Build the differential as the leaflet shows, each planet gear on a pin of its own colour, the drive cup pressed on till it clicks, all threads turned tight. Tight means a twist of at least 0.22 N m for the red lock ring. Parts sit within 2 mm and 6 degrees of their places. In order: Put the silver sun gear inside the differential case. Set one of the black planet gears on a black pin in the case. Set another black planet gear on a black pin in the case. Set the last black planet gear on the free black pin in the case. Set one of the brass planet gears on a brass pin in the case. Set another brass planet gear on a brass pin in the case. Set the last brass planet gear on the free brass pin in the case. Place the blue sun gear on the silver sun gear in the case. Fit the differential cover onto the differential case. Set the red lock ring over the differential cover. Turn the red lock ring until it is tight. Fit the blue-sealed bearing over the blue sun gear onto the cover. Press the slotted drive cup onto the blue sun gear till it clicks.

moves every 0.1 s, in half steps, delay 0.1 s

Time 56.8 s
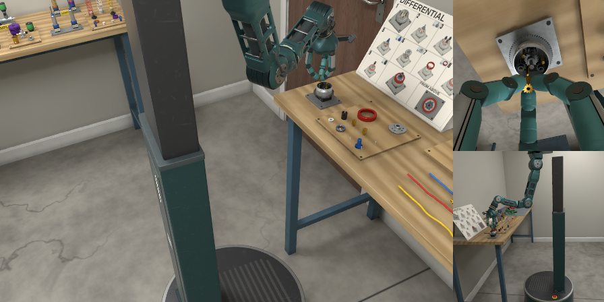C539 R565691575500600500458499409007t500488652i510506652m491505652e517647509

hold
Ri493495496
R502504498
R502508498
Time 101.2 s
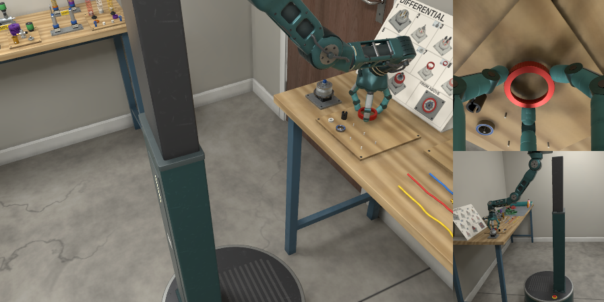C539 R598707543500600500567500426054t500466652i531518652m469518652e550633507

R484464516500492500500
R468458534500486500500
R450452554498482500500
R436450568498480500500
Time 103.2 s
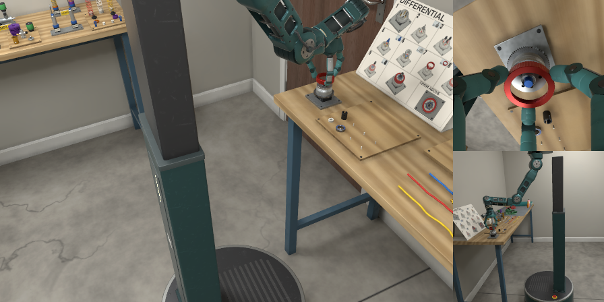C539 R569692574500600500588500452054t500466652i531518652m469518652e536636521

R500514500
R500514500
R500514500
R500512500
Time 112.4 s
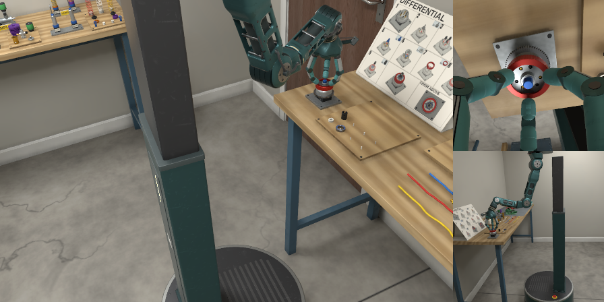C539 R568693574499600499479499402038t500473652i524514653m477513652e520646509

R504498500502378500500
R502512502502376500500
R500518504502406500500t500500499
R500514502500494500500
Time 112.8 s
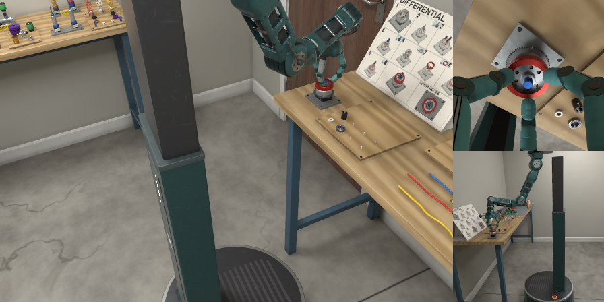C539 R569694574500600500560500420038t500473653i524514653m477513652e529642515

R500508498498578500500
R498506496498620500500
R498506496500626500500
R498506498500624500500
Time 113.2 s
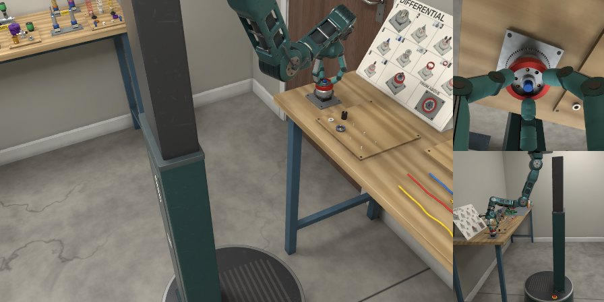C539 R569694574500600499514499401037t500473652i523513652m477513652e526644512

R498504500502602500500
R498494500502518498500t500500501
R500486500500434500500
R504486500500390500500
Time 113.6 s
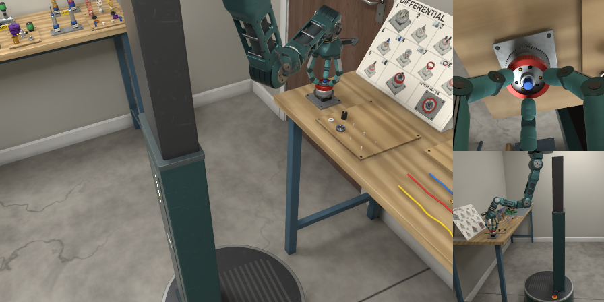C539 R568694574500600500475499403038t500473653i524514653m477513652e519646509

R504494502502378500500
R502508502502376500500
R502518502502392500500
R500516500502476500500
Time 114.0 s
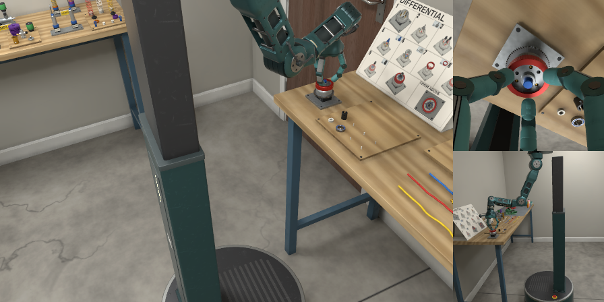C539 R569694574500600500557500418038t500473653i524514653m477513652e529642514

R500508500500566500500
R498508498498614500500t500499500
R498508498498624500500
R498508498500626500500
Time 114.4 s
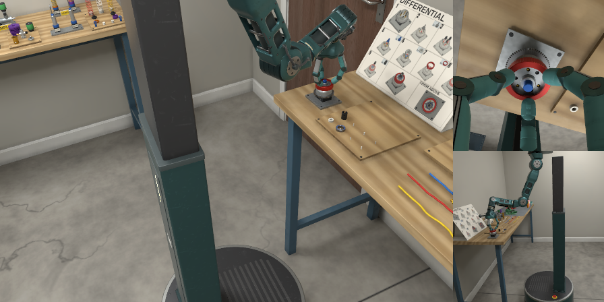C539 R569694574500600500518500402037t500473652i524514652m477513652e526643512

R498506500500618500500
R500506500502578500500
R500506502502534498500
hold
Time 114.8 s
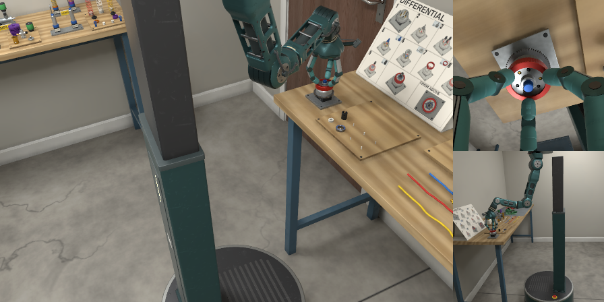C539 R569694574500600500454500411037t500473652i524514652m477513652e519646509

R498506500500502500500
hold
R500504500500496500500
R498496500500460500500m499500500
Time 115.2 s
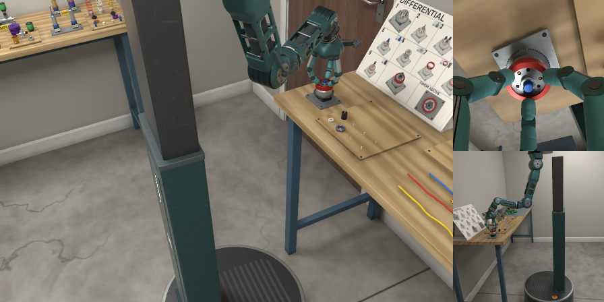C539 R569694574500600500453500412037t500473652i524514652m477513652e518646509

R498486500500416500500
R502484500500388500500
R504492502502378500500
R504506502502376502500
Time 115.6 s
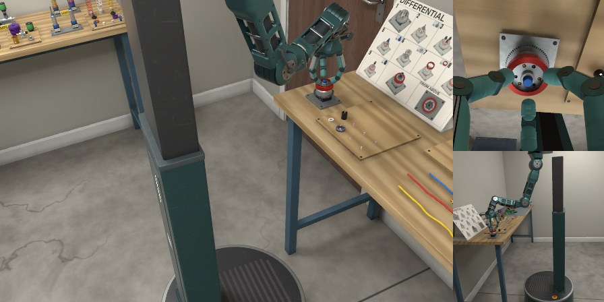C539 R568692574500600499512499401039t500472653i524514653m476514652e523645510

R502518502502382502500
R500516502502456500500
R500508500500550500500
R498506498498608500500
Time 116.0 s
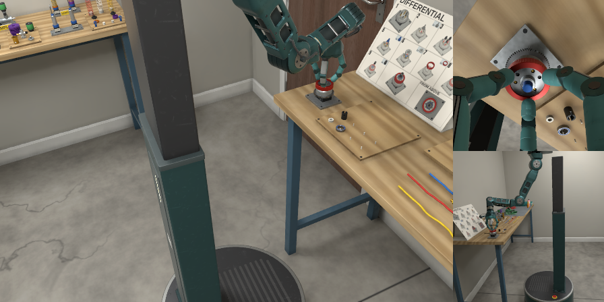C539 R569694574500600500560500420038t500473652i523513652m476514652e531640516

R498508498498624500500
R498508498500626500500
R498506498500620500500
R498498500500554500500
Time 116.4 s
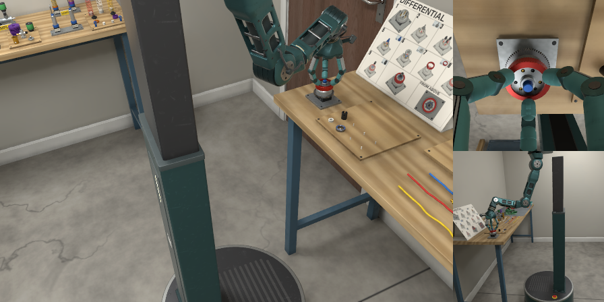C539 R569694574500600500479500402038t500473652i523514652m476514652e522645510

R498488500500464498500
R502484500500402498500
R502490500502382500500
R502504502502376500500
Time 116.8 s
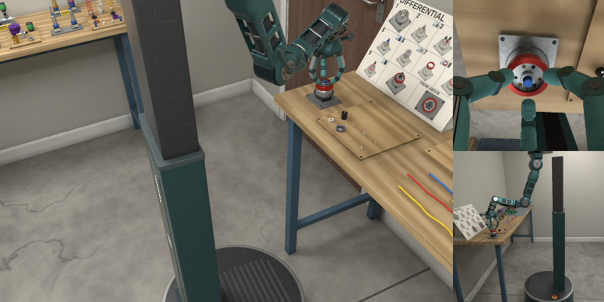C539 R568692574500600499508499400039t500472653i524514653m476514652e522645510

R502516502502376500500
R502518502502438502500
R502510502500534502500
R498506498498600500500
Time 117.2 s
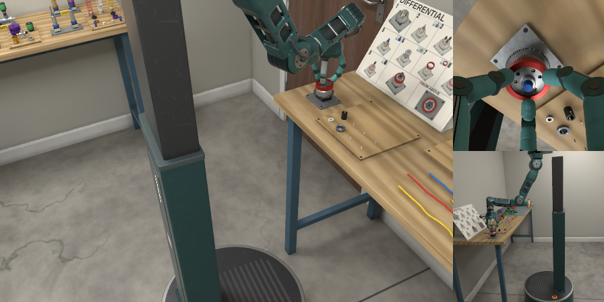C539 R569694574500600500562501422038t500472652i523513652m476514652e531640516

R498506498498624498500
R498508498500626500500
R500508500500624500500
R500500500500570500500
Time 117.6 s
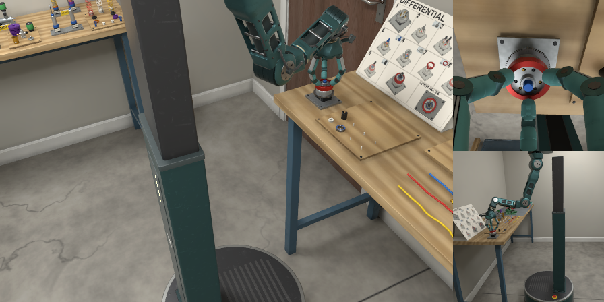C539 R569694574499600500483500401038t500472652i523513652m476514652e522645510

R500490500500480498500t500501500
R502484500500412498500t500501500
R504488502502384500500
R502500500502376500500
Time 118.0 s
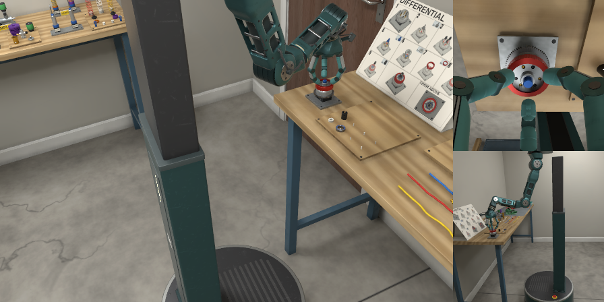C539 R569693574500600499503499400038t500473652i524514653m476514652e522645510

R502514500502374500500
R500518502502420500500t500499500
R500512502500514500500
R498506500498590500500
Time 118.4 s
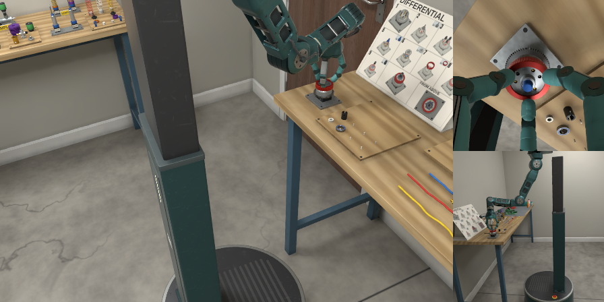C539 R569695574500600500565500424038t500473652i523513652m476514652e531640516

R498506498498622500500
R498506498500626500500
R498506498500624500500
R500502500502588500500
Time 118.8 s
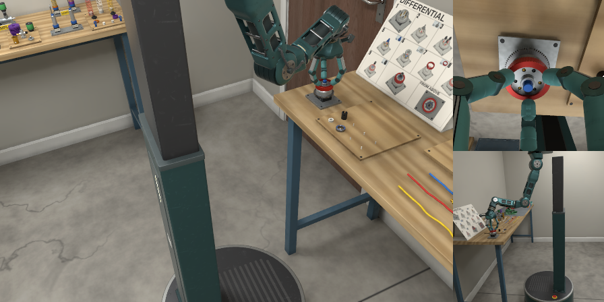C539 R569695574500600499488499401038t500473652i523513652m476514652e523645510

R500492500502500500500
R500484500500422500500
R502486500500386498500
R504498502502378500500
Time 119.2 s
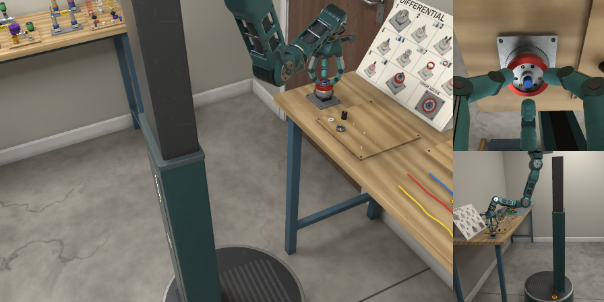C539 R568693574500600499499499400039t500472652i524514653m476514652e522646510

R502512502502376500500
R502518502502404500500
R500514502500494500500
R500506500500578500500
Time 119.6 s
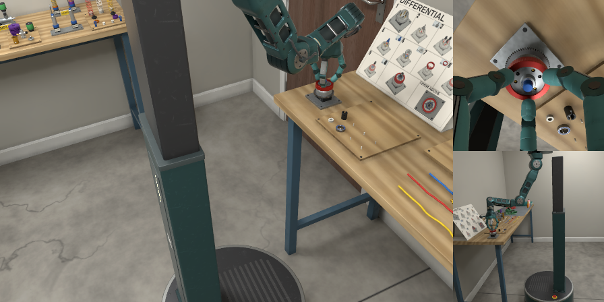C539 R569695574500600500566500425038t500473652i523513652m476514652e531640516

R498506498500618500500
R498506498500626500500
R498506500500626500500
R500504500500602500500
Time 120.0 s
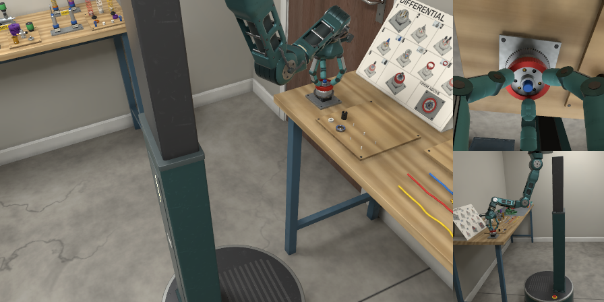C539 R569695574500600499492499400038t500473652i523513652m476514652e523645511

R500494500502518500500
R500486500500434500500
R502484500500390500500
R504494502502378500500
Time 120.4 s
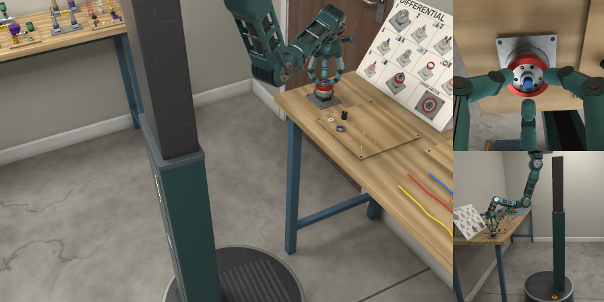C539 R568693574500600499495499400039t500472652i524514653m476514652e521646510

R504510502502376500500
R502518502502392500500
R500514502502474500500
R498506500500564500500
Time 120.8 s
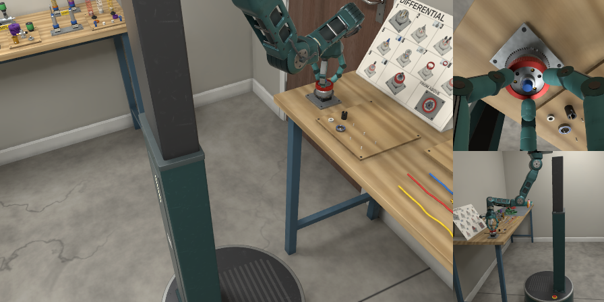C539 R569695574500600500567500425038t500472652i523514652m476514652e531640516

R498506498498614500500
R498506498500626500500
R498506498500626500500
R498506500500612500500
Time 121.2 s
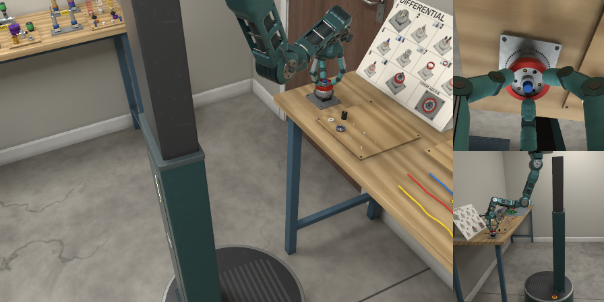C539 R569695574500600499496499400038t500473652i523514652m476514652e524645511

R498496500502536500500
R498486500502448500500
R502484500500396500500
R504492502500380500500
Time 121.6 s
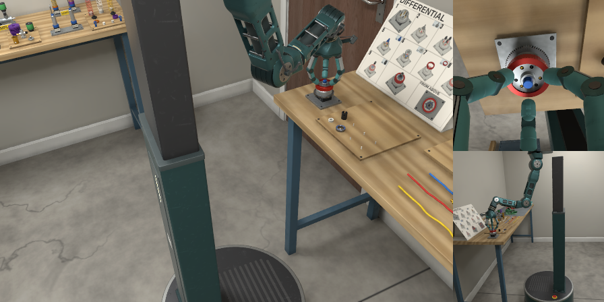C539 R568693574499600499491499400039t500472652i524514653m476514652e521646509

R504506502502376500500
R502518502502382500500
R500516502502456500500
R500508500500550500500
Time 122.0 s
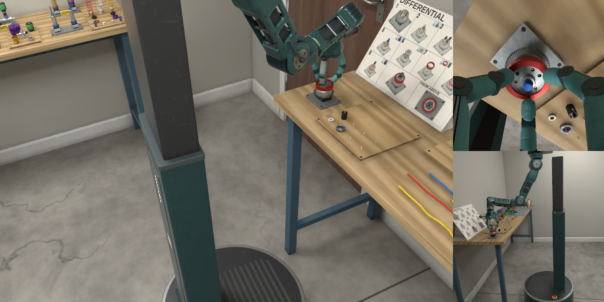C539 R569695574500600500566499425038t500472652i524514652m476514652e531641516

R498506498500608500500
R498506496500624500500
R498506498500626500500
R498506498500622500500
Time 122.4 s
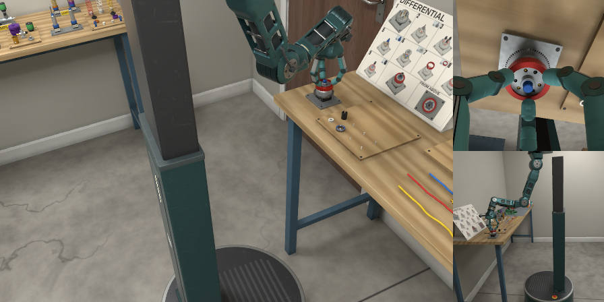C539 R569695574500600500501500400038t500472652i523514652m476514652e524644511

R498506500502588500500
R500506502502542498500t500501500
hold
R498506500500502500500
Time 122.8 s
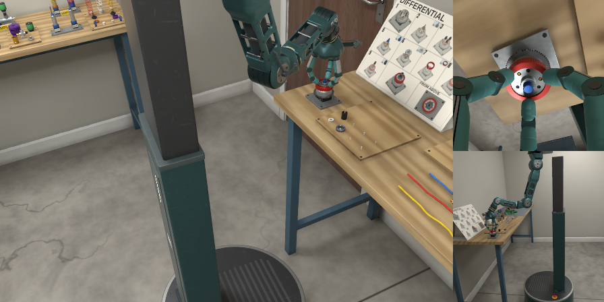C539 R569695574500600500453500412038t500473652i524514652m476514652e518646509

hold
hold
R498498500500468500500
R498488498500422500500m501500501
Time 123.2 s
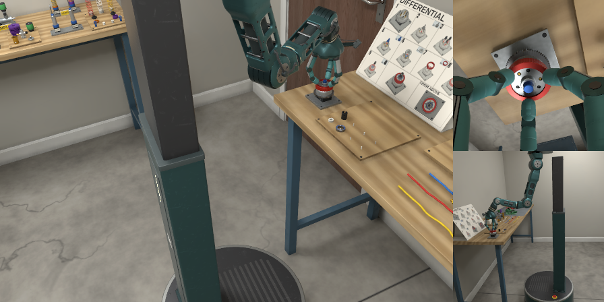C539 R569695574500600500455500411038t500473652i524514652m476514652e518646509

R500484500502390500500
R504488502502380500500
R504502502502376500500
R502516502500376502500
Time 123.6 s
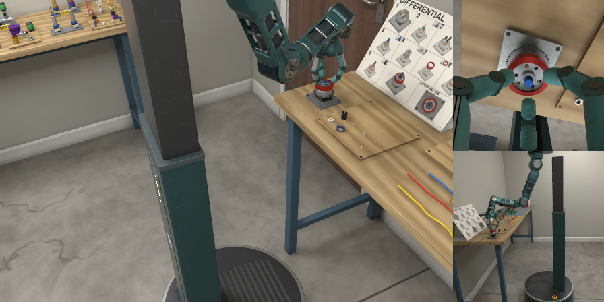C539 R569693574500600499530499405038t500473652i524514653m477514653e525644511

R500518502500438502500
R500510502500534500500
R500508498500602500500m500500499
R498508498500624500500
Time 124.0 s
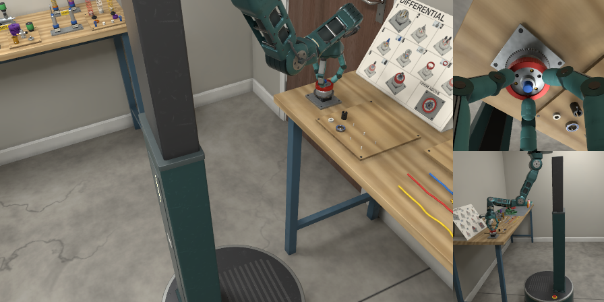C539 R569695574500600499547499412038t500473652i524514652m476514653e530641515

R498508498500626498500
R498506500500622498500t500499500
R498500500502570498500
R500490500502480500500
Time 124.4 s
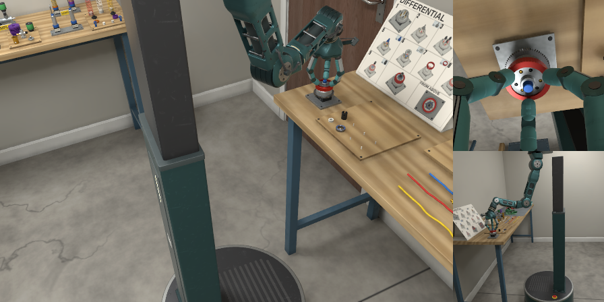C539 R569695574500600499466499406038t500473652i524514652m476514652e520646510

R502484500502412500500
R504486500502384500500
R502500500502376500500
R502514502500376500500
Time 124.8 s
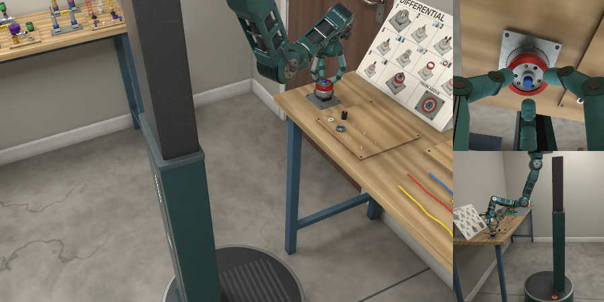C539 R569693574500600499525500403039t500472652i524514653m476514652e524644511

R500518502502420500500
R500512502500514500500
R498506498500590500500
R498506496500622500500
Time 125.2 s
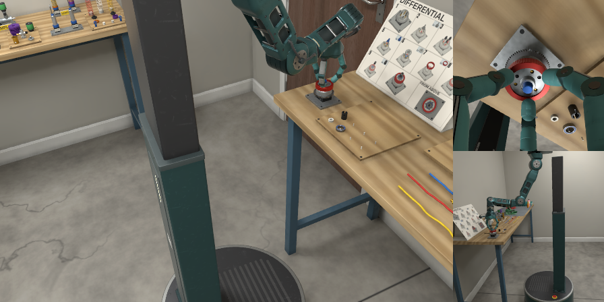C539 R569695574500600500551499414038t500473652i523513652m476514652e530641515

R498506498500626500500
R498506498500624500500
R498502500502588500500t500502500i497499500m502499500
R498492500500500500500t500505499i493496498m506496498
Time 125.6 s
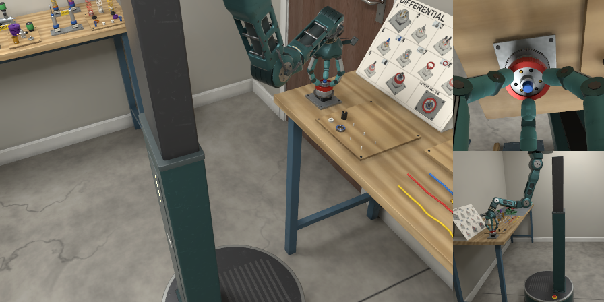C539 R569695574500600500469500405038t500472652i523514652m476514652e520646509

R500484500500422500500t500500501i501500500m500500501
R504486500502386500500t500499501
R504496502502378500500i504502501
R502512502502376500500t500499500
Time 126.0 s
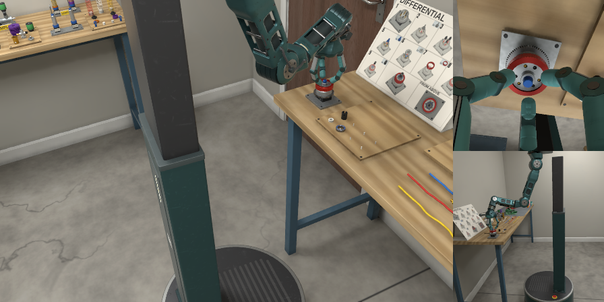C539 R568693574500600499521499402036t500473653i523513652m477513652e524645511

R502518502502404500500
R500514502500494500500
R500506500498578500500
R498506498500618500500
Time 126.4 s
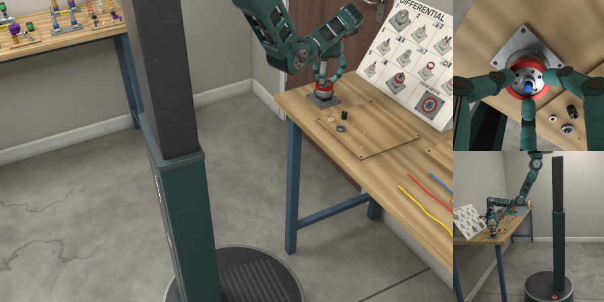C539 R569695574500600499554499416038t500473652i523513652m476514653e531641516

R498506498500626500500
R500506500500626498500
R500504502500600498500
R500494500502518498500
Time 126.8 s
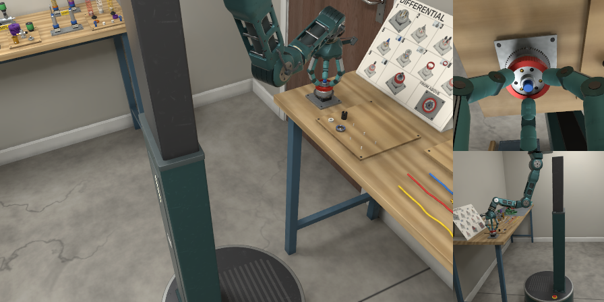C539 R568695574499600499472499404037t500473652i523513652m476514653e521646510

R502486500500434498500t500499500
R504484500500390498500
R504494502502378500500
R502510502502376500500
